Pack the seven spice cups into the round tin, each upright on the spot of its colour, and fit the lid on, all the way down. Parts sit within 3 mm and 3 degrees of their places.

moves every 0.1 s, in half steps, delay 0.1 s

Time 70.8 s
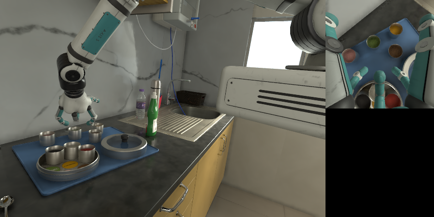C512 R424554436484582555575546453104t500382627i612464630m524533646r512483593l461488647e505434378

R518496611500502500500
R517498609500502500500
R517502604
R515508594
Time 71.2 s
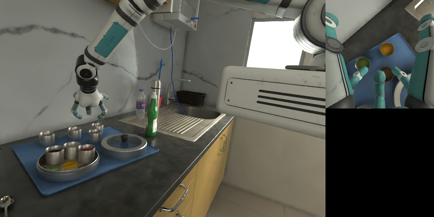C512 R427554460486583554575545451104t500382627i612464630m524533646r512483593l461488647e508440389

R511522565
R507534533
R503530511
R501518503
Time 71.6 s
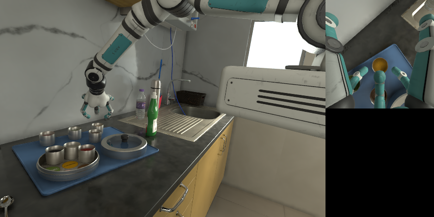C512 R429560472486583554575545451104t500382627i612464630m524533646r512483593l461488647e509449394

R503508499
R504504500
hold
hold
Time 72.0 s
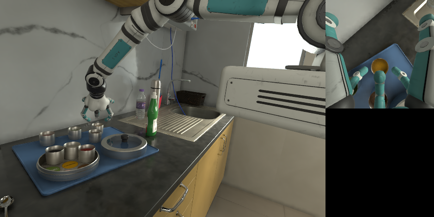C512 R429562472485583554575545451104t500382627i612464630m524533646r512483593l461488647e508450394

hold
hold
hold
R503496499
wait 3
R503506499
R504516497
R504526497
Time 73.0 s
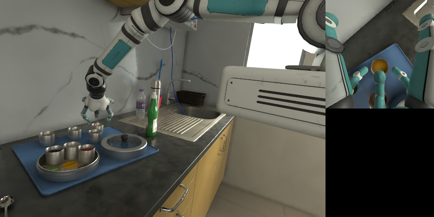C512 R429563472485583554575545451104t500382627i612464630m524533646r512483593l461488647e508451394

R503528499
R503524499
R502514501
hold
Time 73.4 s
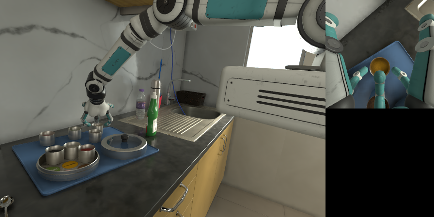C512 R429569472485583554575545451104t500382627i612464630m524533646r512483593l461488647e508456395

hold
R504496500
hold
Rm496495501l507502500
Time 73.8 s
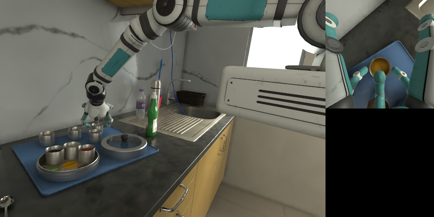C512 R429570472485583554575545451104t500382627i612464630m524533646r512483593l461488647e508456395

hold
Rm496495500
Rm497496500l504501500
Rm496494499l506502499
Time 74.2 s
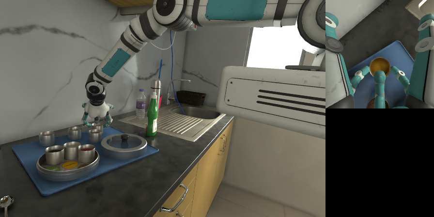C512 R429570472485583554575545451101t500382627i612464630m521529647r512483593l466489648e508456395

Rm494493498l508503497
Rm493492497l509504497
Rl509505497
Rm492493496l509506496
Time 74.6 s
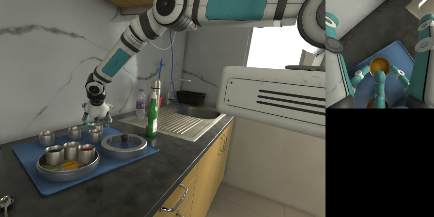C512 R429570472485583554575545451100t500382627i612464630m521527648r512483593l468488647e508456395

Rm491494496l509507496
hold
hold
R503482499
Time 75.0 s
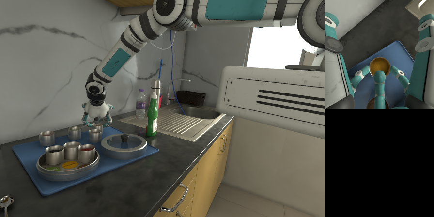C512 R429570472485583554575545451100t500382627i612464630m521528647r512483593l467489647e508456395

R503464499
R504440497
R504424493
R504426463
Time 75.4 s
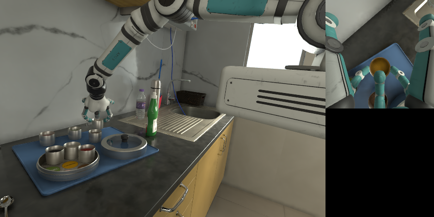C512 R429559471485582555575546451100t500382627i612464630m520528647r512483593l467490647e509446394

R504442432
R508466409
R508486400500498500500
R509498398502498501500
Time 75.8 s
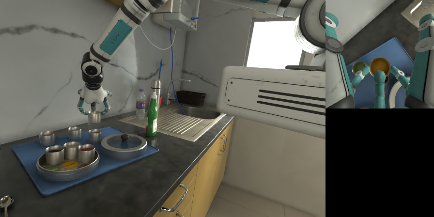C512 R430551454485582555575546452100t500382627i612464630m520528647r512483593l467490647e509433385

R508500400
R509498398500498500500
R507498397500498500500
R509498398
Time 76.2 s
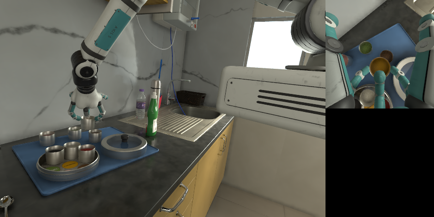C512 R431551432483582555575547454100t500382627i612464630m520528647r512483593l467490647e508426374

R509498398500498500500
R507496397
R509498398
R508498404500500500500
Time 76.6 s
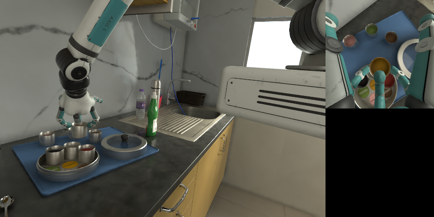C512 R432551410482581556576547455100t500382627i612464630m520528647r512483593l467490647e507421363

R507502415
R505508435
R506514455
R503516477
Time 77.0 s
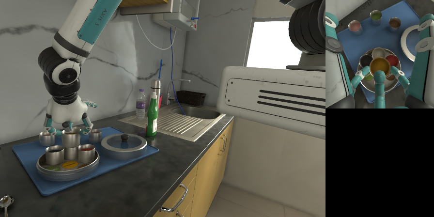C512 R432553395483581556576547455100t500382627i612464630m520528647r512483593l467490647e506421355

R504514493
R503508499
R502504501500498500500
hold
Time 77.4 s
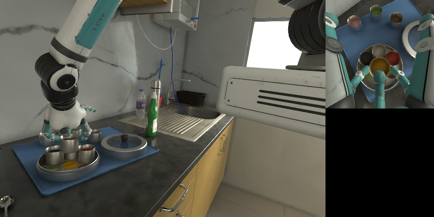C512 R432555394482581556576547455100t500382627i612464630m520528647r512483593l467490647e505423354

R504498500
hold
hold
R502510501
R501526503
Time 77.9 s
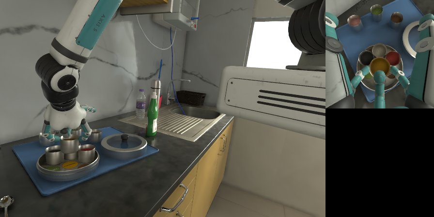C512 R432556394482581555576547455100t500382627i612464630m520528647r512483593l467490647e505424354

R503538504
R504540502
R504536500
R503528499
